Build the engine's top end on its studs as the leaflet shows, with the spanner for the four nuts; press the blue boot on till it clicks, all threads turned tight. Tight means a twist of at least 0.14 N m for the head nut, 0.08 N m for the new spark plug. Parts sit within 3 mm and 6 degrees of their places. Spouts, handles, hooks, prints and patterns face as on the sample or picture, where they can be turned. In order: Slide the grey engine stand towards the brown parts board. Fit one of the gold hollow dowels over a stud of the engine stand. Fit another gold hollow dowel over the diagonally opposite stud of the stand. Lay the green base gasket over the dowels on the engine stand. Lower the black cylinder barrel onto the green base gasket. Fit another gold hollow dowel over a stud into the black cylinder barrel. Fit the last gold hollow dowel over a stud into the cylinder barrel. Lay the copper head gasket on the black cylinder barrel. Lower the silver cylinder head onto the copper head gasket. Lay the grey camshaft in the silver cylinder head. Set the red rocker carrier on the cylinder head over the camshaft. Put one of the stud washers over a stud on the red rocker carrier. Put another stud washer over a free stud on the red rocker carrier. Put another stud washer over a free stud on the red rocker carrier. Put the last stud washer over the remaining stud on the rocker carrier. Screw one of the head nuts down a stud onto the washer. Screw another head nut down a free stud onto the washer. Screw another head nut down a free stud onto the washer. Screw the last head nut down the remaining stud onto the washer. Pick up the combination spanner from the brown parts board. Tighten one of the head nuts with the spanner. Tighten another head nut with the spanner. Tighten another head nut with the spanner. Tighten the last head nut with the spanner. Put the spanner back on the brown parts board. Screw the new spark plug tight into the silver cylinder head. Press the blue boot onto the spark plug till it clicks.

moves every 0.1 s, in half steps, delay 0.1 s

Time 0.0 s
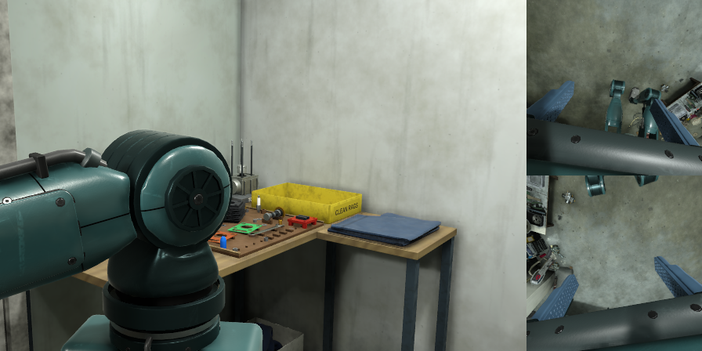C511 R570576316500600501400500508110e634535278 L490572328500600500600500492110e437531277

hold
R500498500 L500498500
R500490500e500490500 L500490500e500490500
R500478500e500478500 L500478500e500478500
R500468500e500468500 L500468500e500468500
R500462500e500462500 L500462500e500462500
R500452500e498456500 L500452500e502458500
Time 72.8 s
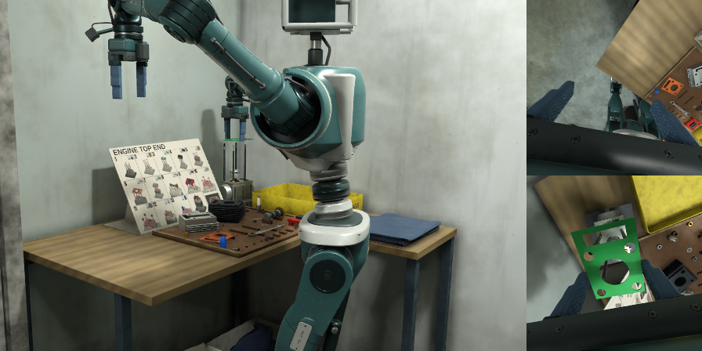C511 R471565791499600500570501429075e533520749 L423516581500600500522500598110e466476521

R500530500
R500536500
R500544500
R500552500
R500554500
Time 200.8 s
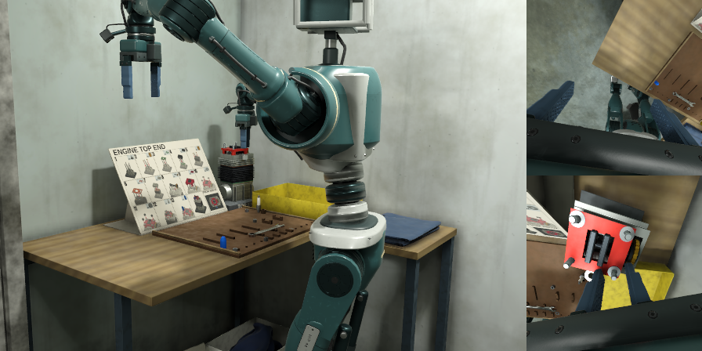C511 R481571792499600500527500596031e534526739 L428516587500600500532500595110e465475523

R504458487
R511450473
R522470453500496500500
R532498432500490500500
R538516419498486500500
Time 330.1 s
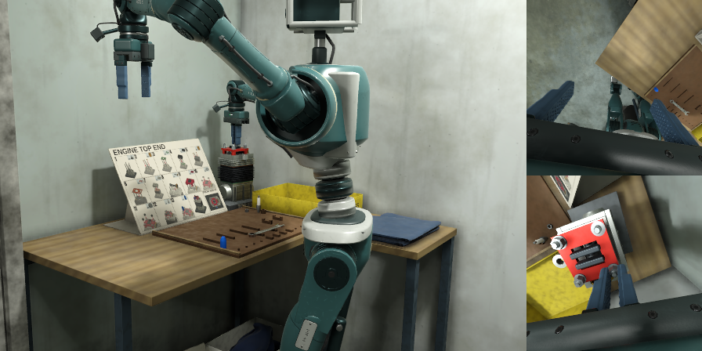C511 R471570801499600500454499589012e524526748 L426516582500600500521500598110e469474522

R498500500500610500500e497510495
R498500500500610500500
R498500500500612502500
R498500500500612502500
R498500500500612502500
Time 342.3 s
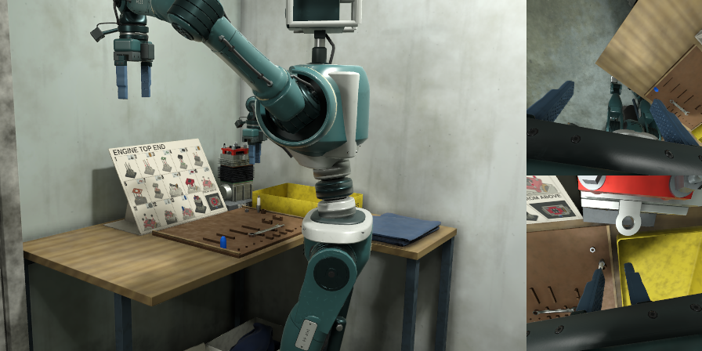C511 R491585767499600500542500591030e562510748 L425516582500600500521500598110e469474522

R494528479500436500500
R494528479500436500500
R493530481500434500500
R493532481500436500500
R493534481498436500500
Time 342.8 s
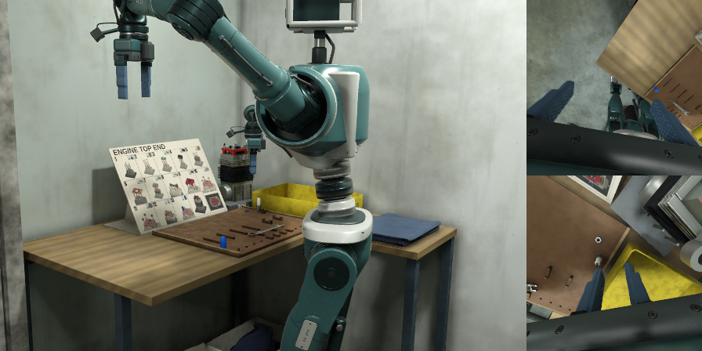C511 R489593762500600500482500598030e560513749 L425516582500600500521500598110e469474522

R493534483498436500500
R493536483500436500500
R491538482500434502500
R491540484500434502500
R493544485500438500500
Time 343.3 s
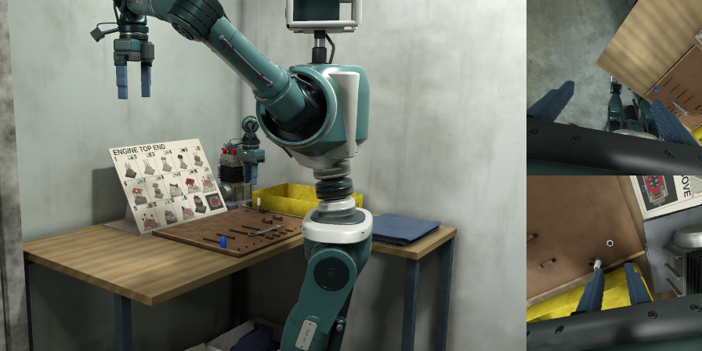C511 R487603756499600500425499566030e557519750 L425516582500600500521500598110e469474522

R492546486500440500500
R492546488500446500500
R493546491500452500500
R497546495500462500500
R498538498500474500500
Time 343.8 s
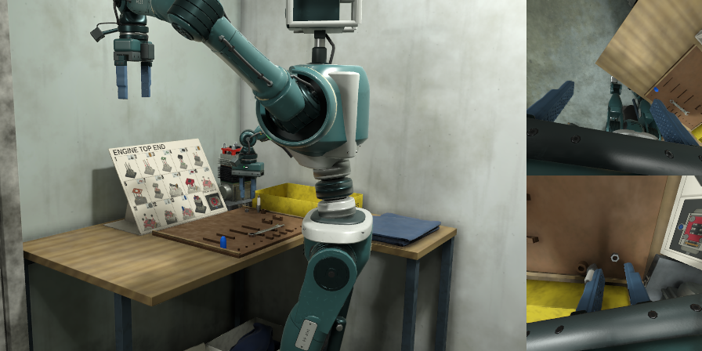C511 R485616753499600500403499525030e553528750 L425516582500600500521500598110e469474522

R498522498500488500500
hold
R500500500502500500500
hold
R500500500500500500500
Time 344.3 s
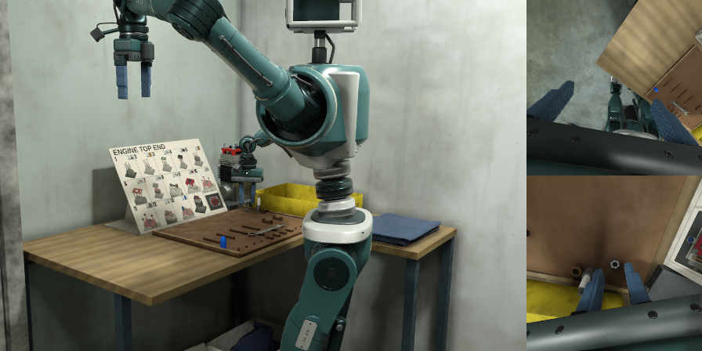C511 R485619753499600500402499519030e552529750 L425516582500600500521500598110e469474522

hold
R500502500500500500492
R500510500
R498518500
R498522500
R500524500
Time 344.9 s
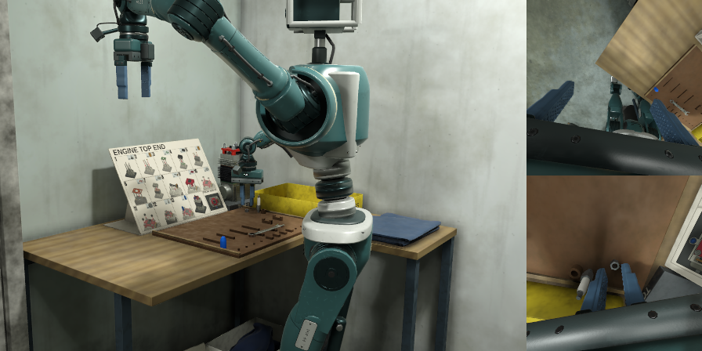C511 R484621753499600500402499519022e551532750 L425516582500600500521500598110e469474522

R500522500
R500518502
R500510502
R500504500
hold
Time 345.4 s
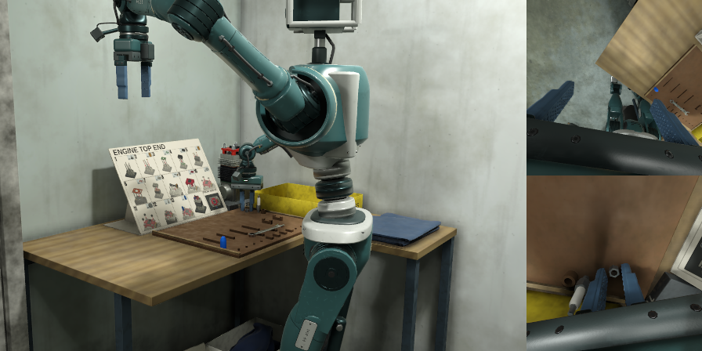C511 R484626753499600500402499519022e550534749 L425516582500600500521500598110e469474522

hold
R500500500500500500478
hold
hold
hold
hold
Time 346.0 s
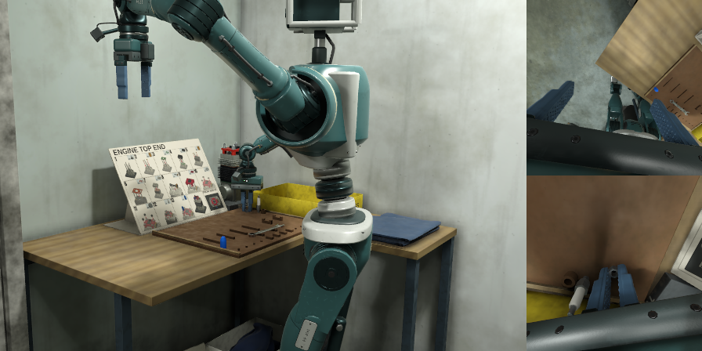C511 R484626753499600500402499519012e550534749 L425516582500600500521500598110e469474522

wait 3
R500492500
R500480500
R498466500
R496454499
R494436501
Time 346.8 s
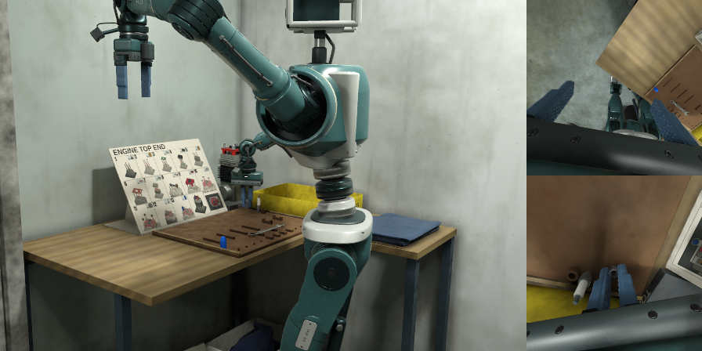C511 R484619753499600501402499519012e552530750 L425516582500600500521500598110e469474522

R486418502498498500500
R475406506500496500500
R464400508500494500500
R455400513500492500500
R448404518500492500500
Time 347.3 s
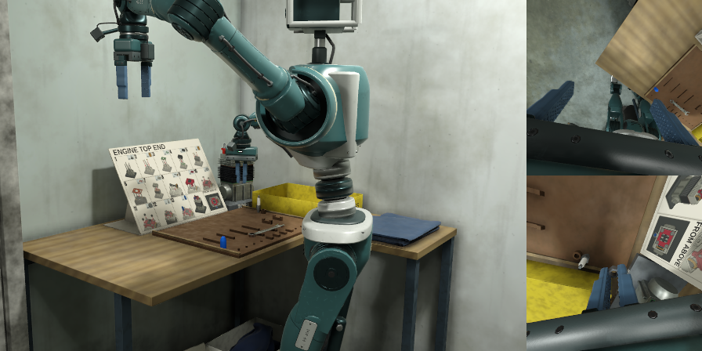C511 R477594755499600500401499515012e551526750 L425516582500600500521500598110e469474522

R445408527500492500500e451522502
R443412537500490500500e437524499
R445416549502490500500
R451424563502492500500
R460432578502492500500
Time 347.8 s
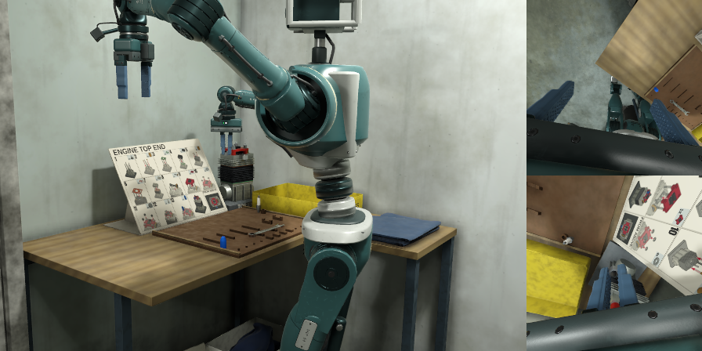C511 R463573764499600500400499507012e539532750 L425516582500600500521500598110e469474522

R474444591502492500500
R490464594502494500500
R505482590
R512500571502498500500
R510514546
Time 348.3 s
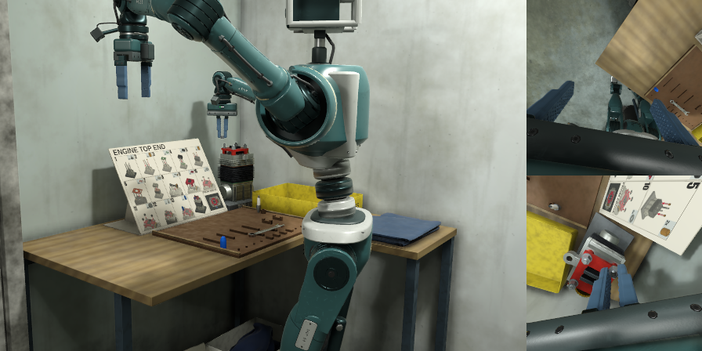C511 R459562787499600500400499502012e521529747 L425516582500600500521500598110e469474522

R506516523504498499500
R504510511
hold
hold
R500500500
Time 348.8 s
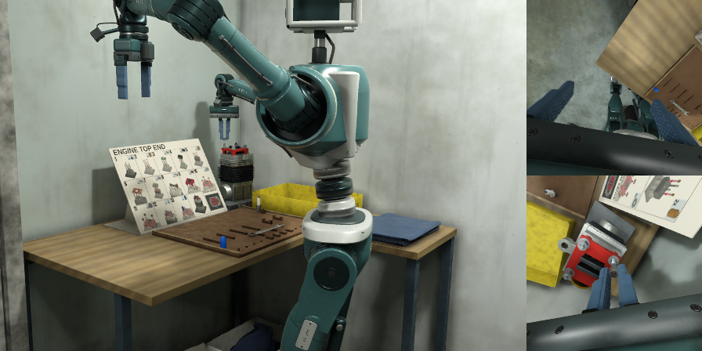C511 R461564791499600501400499500012e520528747 L425516582500600500521500598110e469474522

R500502500
R500506498
R500510498
R500512500
R500512500
R500512500
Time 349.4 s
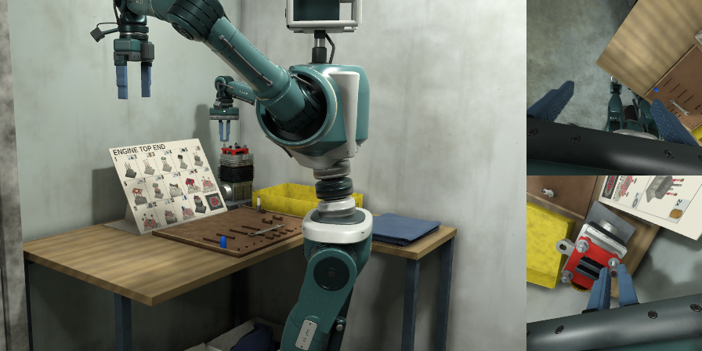C511 R461566791499600501400499501012e520529747 L425516582500600500521500598110e469474522

R500510500
R500510500
R500512500
R500512500
R500508500
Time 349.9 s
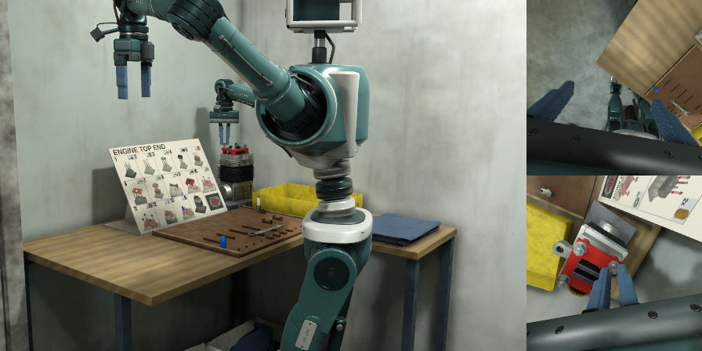C511 R461570791499600501400499501012e521530747 L425516582500600500521500598110e469474522

hold
hold
R502502500500506500500
R502502500500518500500
R502502500500552500500
R500502500500586500500
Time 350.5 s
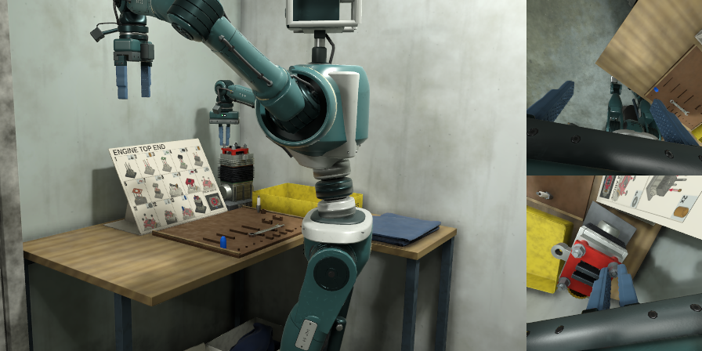C511 R461570791499600501401499511012e521530747 L425516582500600500521500598110e469474522

R500502500500602502500
R500502502500606502500
R500502502500606502500
R500502502502606502500
R500502502502606502500
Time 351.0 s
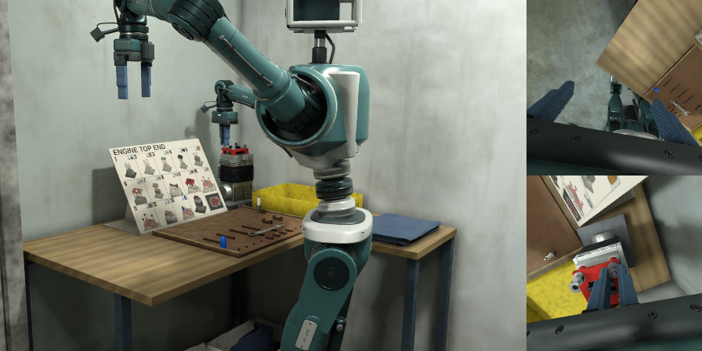C511 R461570791500600501451499587012e520531747 L425516581500600500521500598110e469474522

R497502504502606502500
R497502504502604502500
R497502504502604502500e496510497
R497502504504606503500
R499502506504606503500
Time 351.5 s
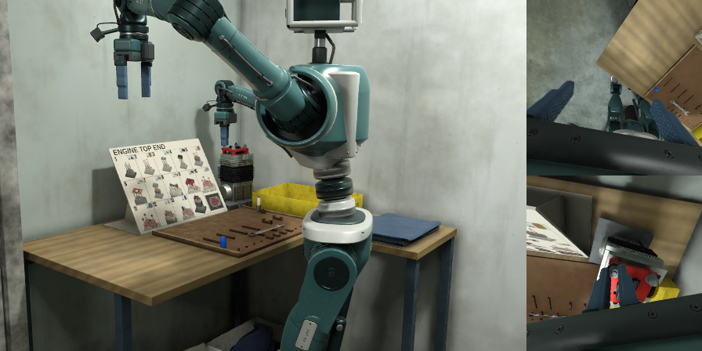C511 R461570791500600500535500594012e519532746 L426516581500600500521500598110e469474522

R499502506502606502500
R499502506502606500500
R499502506504606501500
R499500508504606503500
R501500508504606503500e492512497
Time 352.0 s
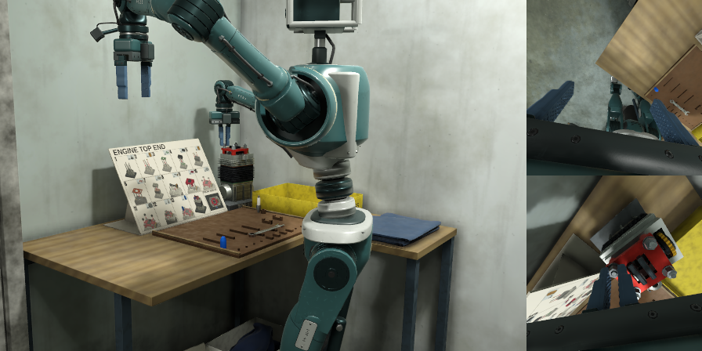C511 R461570790500600500599500513012e518534746 L425516581500600501521500598110e469474522

R501500508504606501500
R501500508502606500500
R501500506504606503500
R503500507504606501500
R503500507502606502500e502502500
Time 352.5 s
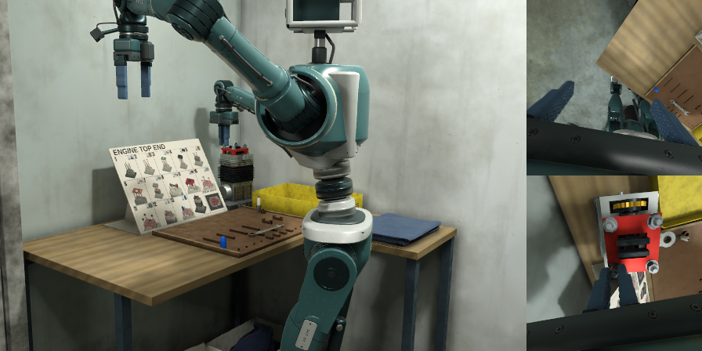C511 R460570790500600501573501432012e517536744 L425516581500600500521500598110e469474522

R503500507502606502500
R503500507502604500500
R503500505502590500500
R503500505502570500500
R503500505502540500500
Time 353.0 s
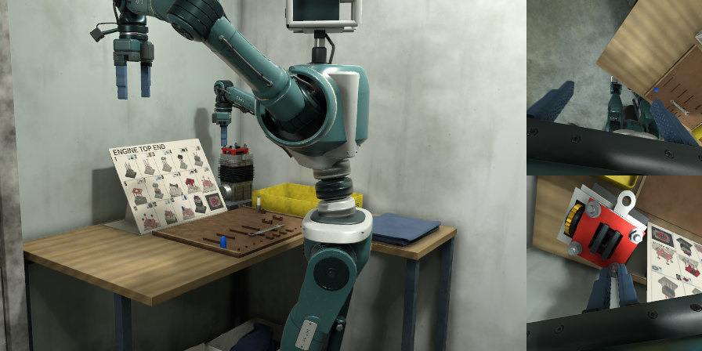C511 R460570791500600501489500401012e516537744 L425516581500600500521500598110e469474522

hold
hold
R500500500500500500500
hold
hold
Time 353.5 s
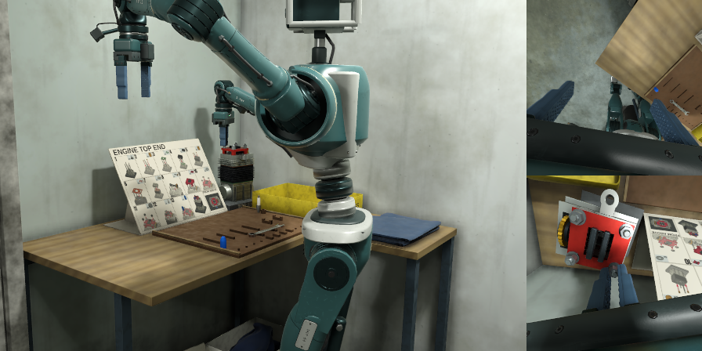C511 R460570791499600500472500404012e515537744 L425516582500600500521500598110e469474522

hold
R504500503500494500512
R504500503502480500500
R504500503502446498500
R500500500500410498500
R500500500498392500500
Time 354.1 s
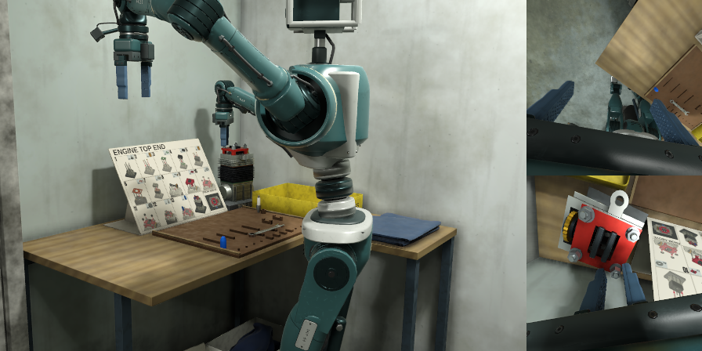C511 R461571791500600501491501400024e516537744 L425516582500600500521500598110e469474522

R500500500498390500500
R500498500500390498500
R498500500500388498500
R498500500500388498500
R500500500500390500500
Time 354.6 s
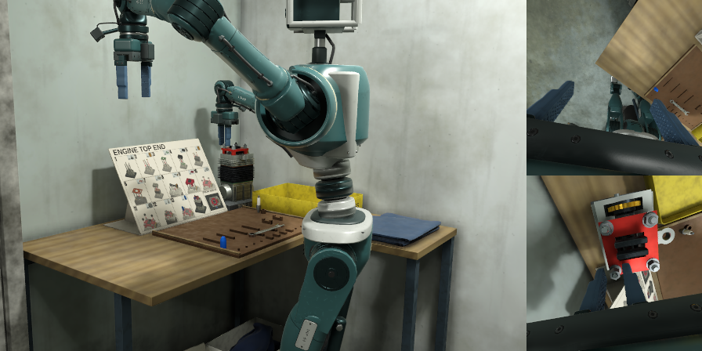C511 R461570791500600501580501439024e518535745 L425516582500600500521500598110e469474522

R500500500498390500500
R503500505500390498500
R502500511502388498500
R500500502500388500500
R500500500500388500500
